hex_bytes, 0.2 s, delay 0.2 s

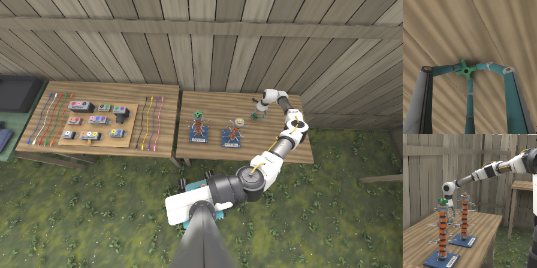R 451 1147 603, 0 100 0, 92 0 40, 36, tips 0 -25 198, 20 12 199, -21 13 199. Base. Camera 1164, -1 93 36, 100 1 0

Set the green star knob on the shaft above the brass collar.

7C278161F800800800E0E8008008008008008007F47F0800800800800
